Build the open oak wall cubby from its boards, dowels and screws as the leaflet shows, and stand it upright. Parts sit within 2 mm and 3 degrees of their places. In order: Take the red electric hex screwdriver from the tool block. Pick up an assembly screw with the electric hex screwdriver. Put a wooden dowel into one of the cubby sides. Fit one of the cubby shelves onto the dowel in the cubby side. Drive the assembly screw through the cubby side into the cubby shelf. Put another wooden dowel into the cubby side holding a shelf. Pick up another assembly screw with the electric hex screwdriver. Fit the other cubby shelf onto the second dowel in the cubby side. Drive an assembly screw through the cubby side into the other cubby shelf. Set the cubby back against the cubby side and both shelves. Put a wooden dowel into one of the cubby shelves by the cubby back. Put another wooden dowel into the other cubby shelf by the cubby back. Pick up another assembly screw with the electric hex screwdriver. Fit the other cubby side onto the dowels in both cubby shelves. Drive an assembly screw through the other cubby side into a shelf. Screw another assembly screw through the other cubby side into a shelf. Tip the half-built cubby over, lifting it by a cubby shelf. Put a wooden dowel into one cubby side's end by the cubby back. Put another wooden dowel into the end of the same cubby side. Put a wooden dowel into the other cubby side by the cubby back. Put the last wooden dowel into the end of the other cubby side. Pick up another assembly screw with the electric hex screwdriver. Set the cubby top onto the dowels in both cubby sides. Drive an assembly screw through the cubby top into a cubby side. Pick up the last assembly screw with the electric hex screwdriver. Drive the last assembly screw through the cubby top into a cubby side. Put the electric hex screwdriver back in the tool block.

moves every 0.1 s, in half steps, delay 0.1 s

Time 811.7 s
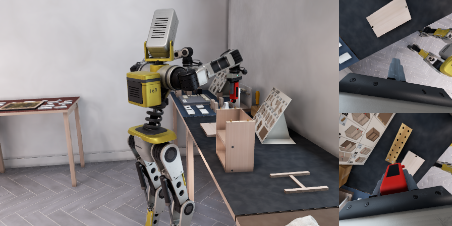C515 R593600721500600500434500425042e576539651 L520587735502600500445501417000e456548768

R501532520501494498500 L439494561
R503514505 L452494546e440500496
L468496531
L484498515
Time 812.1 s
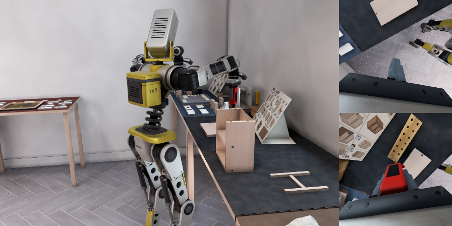C515 R593608727500600501438500422042e572546658 L506586748502600499445500417000e439550768

hold
L500500500
hold
R498500499
R498506499
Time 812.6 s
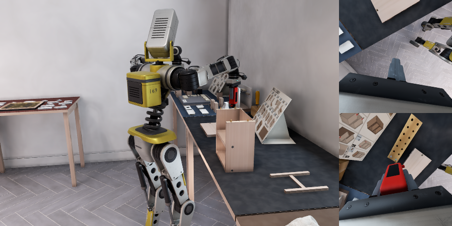C515 R593608727500600501438501422042e572546658 L504586750502600500445501417000e436550768

R498512499
R498514499
R498512499
R498512499
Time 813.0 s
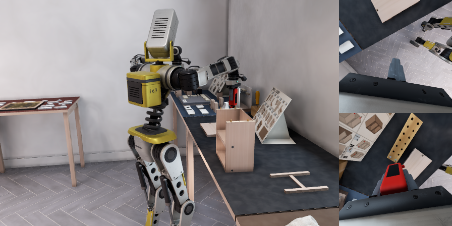C515 R593611727500600500438500422042e572547658 L504586750502600500445501417000e436550768

R498510499
R500506500
hold
hold
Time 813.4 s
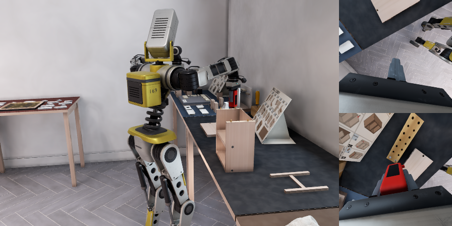C515 R593613727500600501437501422042e573548657 L504586750502600500445501417000e436550768

R497488500
R497474500
R499452502
R500438500
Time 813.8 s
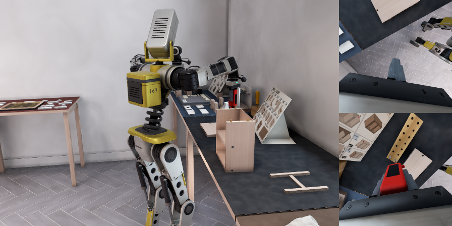C515 R593610727500600500438500422042e573547657 L504586750501600500445501417000e436550768

R500442500
R500456500
R500476500
hold
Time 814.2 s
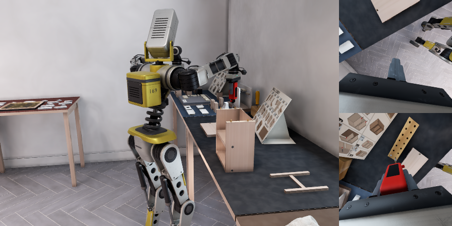C515 R593599727500600501438501422042e571542657 L504586750502600500445501417000e436550768

hold
L511512496500496500500
L525526490500492500500
R500498500 L541544486500486500500
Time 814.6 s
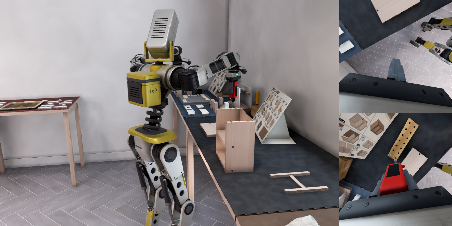C515 R593598727500600501438500422042e571542657 L505587750502600500446501416000e437551768

L555558482500480500500
L562568477500478500500
L566572475500478500500
L566572475500476500500
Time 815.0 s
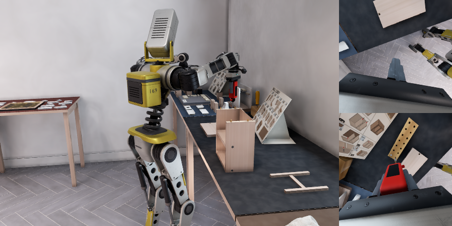C515 R593598727500600501438500422042e571542657 L517599746501600500458500409000e449554769

L566572475500476500540
L568572477500478500540e570524486
L568572477500478500540
L568572477501476498531
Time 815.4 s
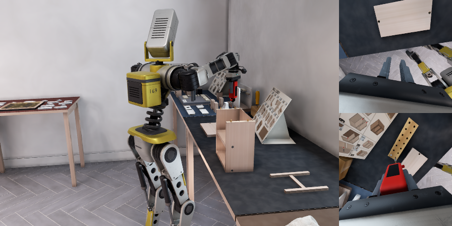C515 R593598727500600501438501422042e571542657 L532615740500600500474500403039e465560767

L568572474501476498500
L568572474498476499500
L568570477498478499500
L564568478500478500500
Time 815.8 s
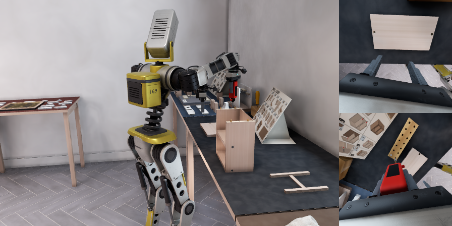C515 R593598727500600501438501422042e571542657 L547631734500600500493500400070e480569760

L559562480501480498500
L546548484501484498500
L530532489500490500500
L514516496500494500500
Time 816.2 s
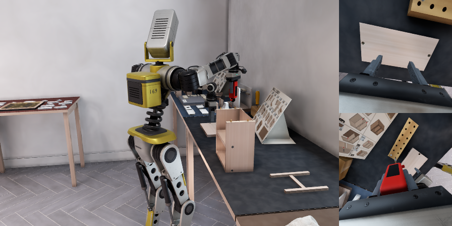C515 R593598727500600501438500422042e571542657 L559645730500600500507500400070e492576751

hold
hold
L500498500
hold
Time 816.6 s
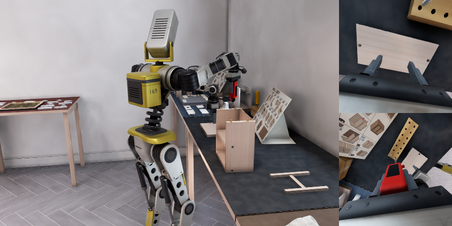C515 R593598727500600501438500422042e571542657 L561647729500600500510500401070e493578749

hold
hold
L500498500
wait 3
L500512500e500498497
L500528500
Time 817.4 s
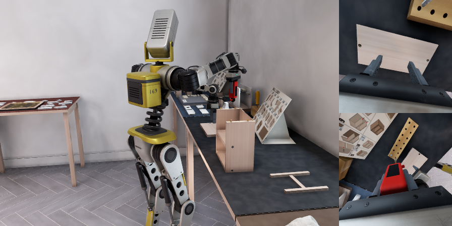C515 R593598727500600501438500422042e571542657 L561647729500600500510500401070e494578749

L500542497
L501548498501502498500
L500542500
L499534502
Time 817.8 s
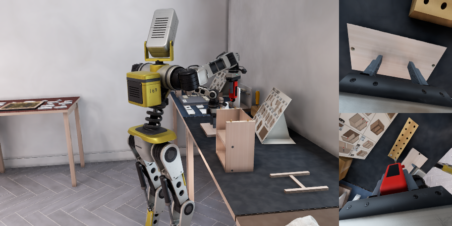C515 R593598727500600501438500422042e571542657 L561656729500600500509500400070e494581747

L500526500
L497526500
L487528497
L472528492
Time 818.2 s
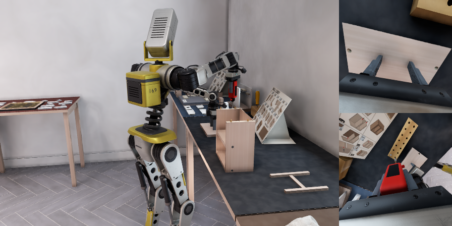C515 R592598726500600501438501422042e571541657 L561658729501600500509500400070e494583746

L454528486
L442528484
L438528486499500504500e468506522
L438530486
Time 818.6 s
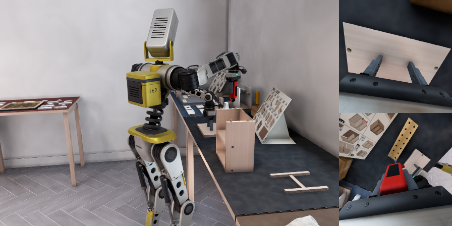C515 R593598726500600501438501422042e571542657 L555658727503600500509500400070e490583750

L444530486
L449530488
L464530493
hold
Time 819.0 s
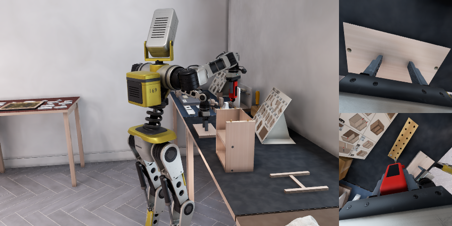C515 R593598726500600501438501422042e571541657 L548658725503600500509500400070e484582754

hold
L466530494
L451530489
L442530487
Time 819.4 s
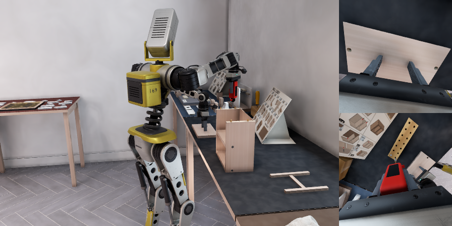C515 R593598726500600501438501422042e571541657 L545658724503600500509500400070e483582755

L436530485
L432530484
L432528484
L442524487
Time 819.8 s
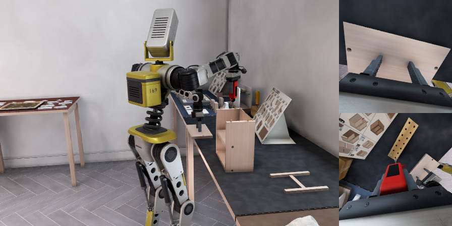C515 R593598726500600501438501422042e571541657 L536658722503600500509500400070e476583758

L455520491
L471518494
hold
hold
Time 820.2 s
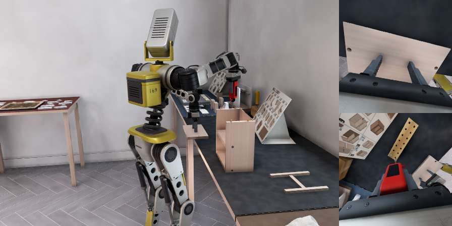C515 R593598727500600501438501422042e571541657 L530658720502600500509500400070e472583760

R500486500 L493496499499500502500e502490504
R500472500 L498474499500500500500
R499456502 L507458501
R498448499 L503462500
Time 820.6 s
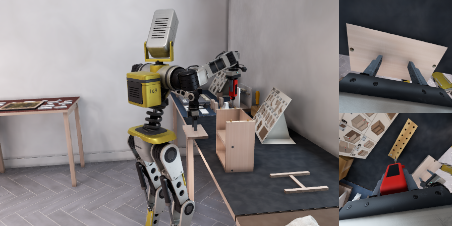C515 R593594727500600500438500422042e571541657 L530655720502600500509500400070e473581761

R500454500 L500478500
R500468500
R500484500
R500494500
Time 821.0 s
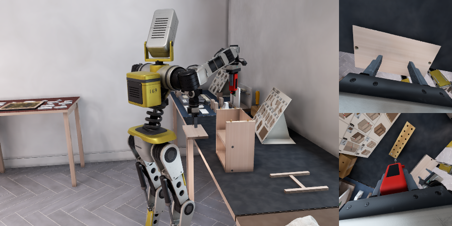C515 R593586727500600501438501422042e568537658 L530651720502600500509500400070e473578761

hold
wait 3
R498500499 L499502502
hold
L500502500
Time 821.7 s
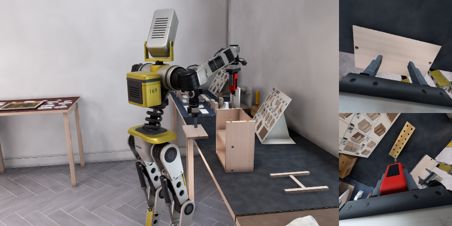C515 R593586727500600501438500422042e568537658 L530651720502600500509500400070e473578761

R500498500
hold
B499500499
B493500496
B483500490
B471500482
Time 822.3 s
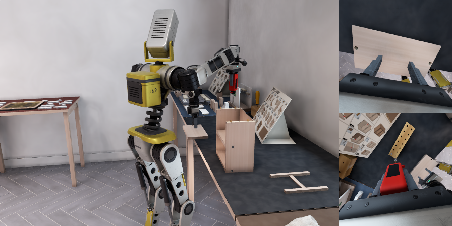C515 R593586726500600500437500422042e568537657 L530651719502600500509500400070e472579761

B459501474
R498496496 B450502469
B443502465
R498496499 B439502462
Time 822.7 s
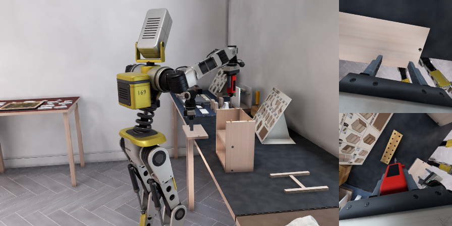C515 R585586706500600500432500427042e555537640 L522651705502600500501500400070e468579750

B437502461
B439502461
L500500500 B442502463
B447502467
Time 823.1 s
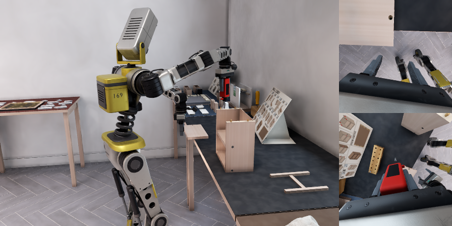C515 R569586675500600501423501436042e532537613 L507651682502600500489500401070e458579733

B455502472
B465501478
B476500484
R503500503 B488500492
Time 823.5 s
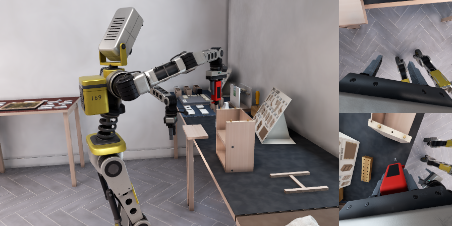C515 R555586654500600501418501443042e513537596 L493651666502600500481500402070e450579722

hold
L500502503
hold
hold
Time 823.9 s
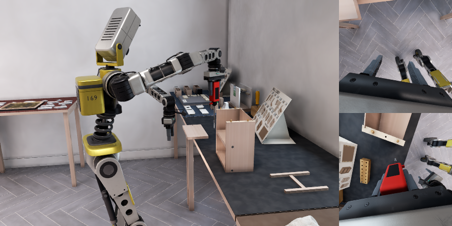C515 R553586652500600500417500444042e509537594 L492651664502600500479500402070e448579721

hold
hold
L500498503
L498492517503506500500
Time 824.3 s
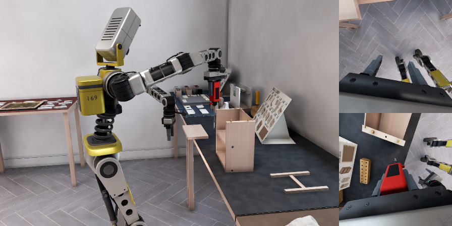C515 R553586652500600501417500444042e510537594 L491651664502600500479500402070e448579721

L494484537507512498500
L492476562510520498500
L492468577513526498500
L490466582515530497500
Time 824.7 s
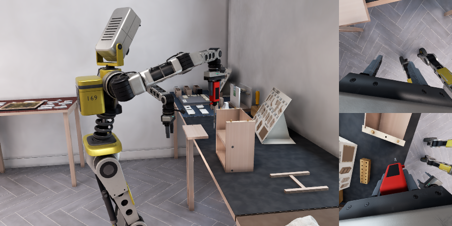C515 R553586652500600501417500444042e510537594 L490648672503600504471505405070e444575724

L489466580518534497500
L488468572517534499500
L489472565517532499500e462470523
L489474559517532499500e466470518
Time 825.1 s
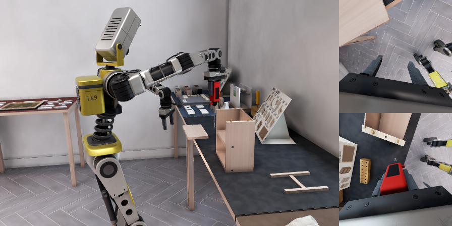C515 R553586652500600501417500444042e509537594 L488640690508599515448516416070e435568731

L489476556518532500500
L488478551518532500500
L489478546518532500500
L489478543520532501500
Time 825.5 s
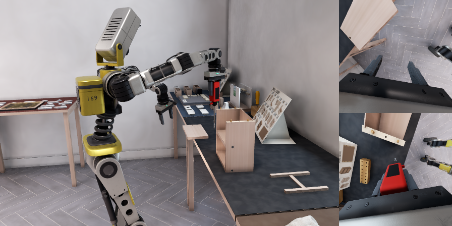C515 R553586652500600501417500444042e509537594 L486635702513596525430527434070e427563735

L489482541520532504500
L490482536519530503500
L490482533519530503500
L488484532521530503500
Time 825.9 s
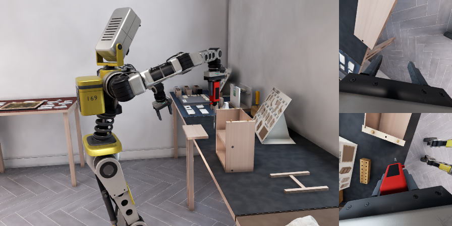C515 R553586652500600501417500444042e509537594 L483631711519592535416534458070e420560737

L490486531523530504500
L489486528522528505500
L492486525522528505500
L490488523523528507500e480492504
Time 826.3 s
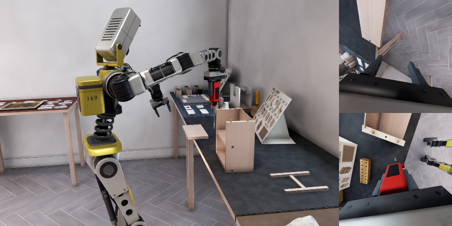C515 R553586652500600501417500444042e509537594 L481627718526586544408536484070e415559738

L489488522523528507500e483490498
L490488521522528508500
L491490516523526510500
L491490516525526508500
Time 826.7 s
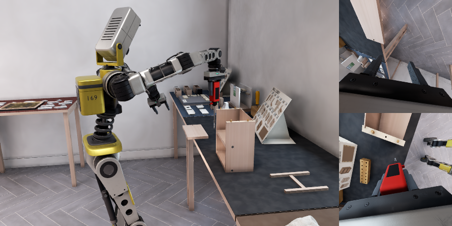C515 R553586652500600501417500444042e510537594 L479625723532579552405531511070e410557739

L493490515525526508500
L492492512525524511500
L491494511525524511500
L492492509526524509500e490508502
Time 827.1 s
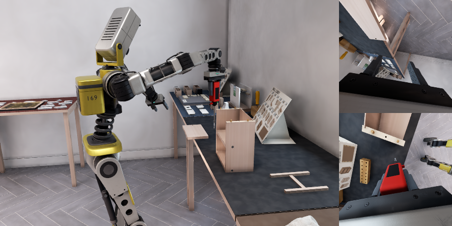C515 R553586652500600501417500444042e510537594 L477623726537571560408519534070e408557739

L492492509528522511500e492510501
Re500502500 L493496508528522514500e497510500
Re501498498 L495496506526522512500e496512499
L495496503526520512500e497518497
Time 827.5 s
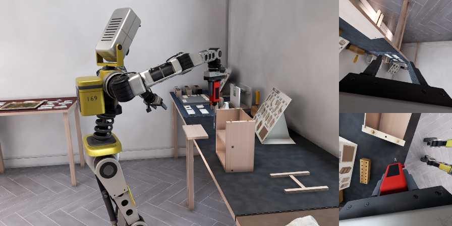C515 R553586652500600501417501444042e509537594 L476621728543561566415502553070e406559739

L493496502528518514500
L494498500529518515500e503518500
L496498499529518515500
L497500497528518514500
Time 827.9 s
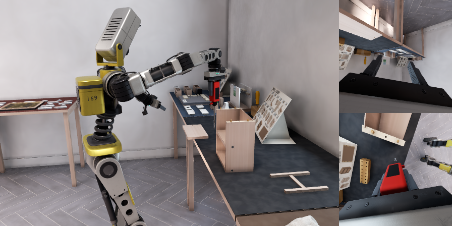C515 R553586652500600501417500444042e510537594 L475620729548551572425481563070e406563739

L498500496528516514487e510516498
L500500494531514513500e513524498
L498504493531514516487e511528496
L499504492531514516500
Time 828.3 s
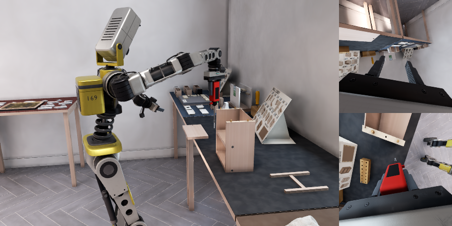C515 R553586652500600501417501444042e510537594 L474620728552539576436459565057e408567738

L501504490531512516500e517530493
L502506486531512516500e513538490
L503508484531510516500e513540490
L506510484531510516500e518538489
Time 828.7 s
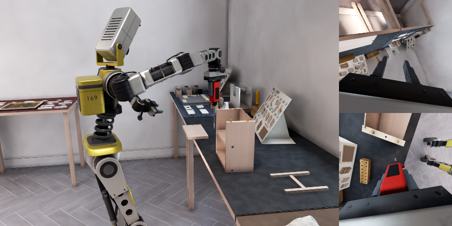C515 R553586652500600501417500444042e510537594 L474622725555528579449436558044e411573737

L507512482531508516500e519538487
L508514478531508516500e520542483
L511516475531506519500e518546482
L515518471531506519500e512554476
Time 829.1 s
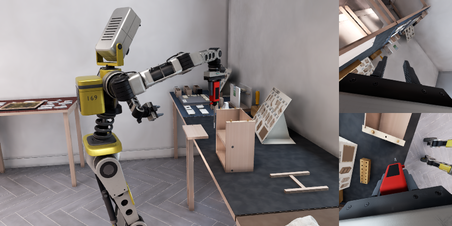C515 R553586652500600501417501444042e510537594 L476624721558515580462418543044e415582734

L517522468531506519500e505562470
L523528464531504519500e506568463
L530534460531504519500e514566456
L540542450531504519500e529564448
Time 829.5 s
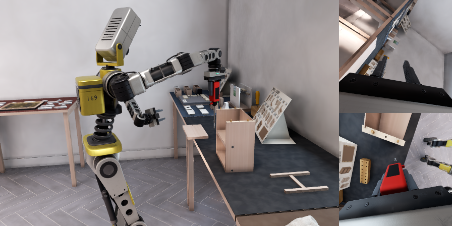C515 R553586652500600501417500444042e510537594 L480629714559504581476405522044e417596727

L550550442528504519500e542560439
L558556439523504517500e536562431
L563558439517504514500e525562422
L565560440508504512500e531552421
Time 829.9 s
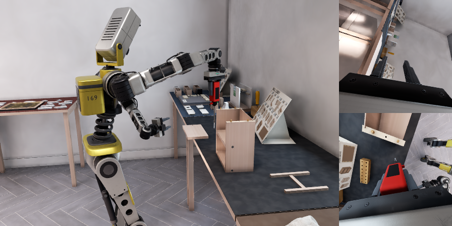C515 R553586652500600501417500444042e510537594 L491640702561495579490401502044e425610714

L568562442501504508500
L570560447496504507500
L566554454496504507500
L551542465
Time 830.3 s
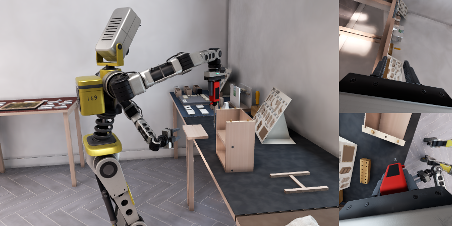C515 R553586652500600501417500444042e510537594 L506653689563497578497400498044e433619696

L534530476497502503500
L516516490
L504504498
hold
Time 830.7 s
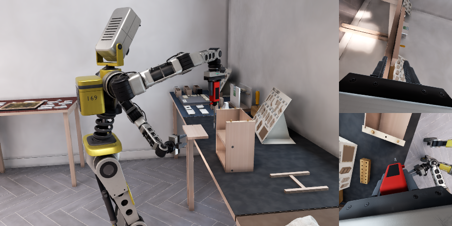C515 R553586652500600501417500444042e510537594 L514660684564499577500400499044e438621686

hold
hold
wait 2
L502498501
hold
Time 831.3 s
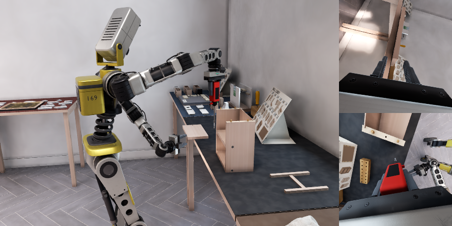C515 R553586652500600501417500444042e510537594 L514660684564500577500400500044e438621686

hold
hold
L511502512
L523502528500498500500
L533500539
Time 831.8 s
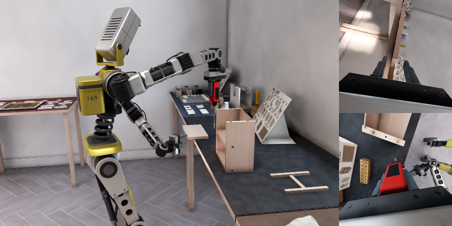C515 R553586652500600501417501444042e510537594 L515660685564500577500400500044e439620686

L536500541
L531500537
L525500529
L513500516
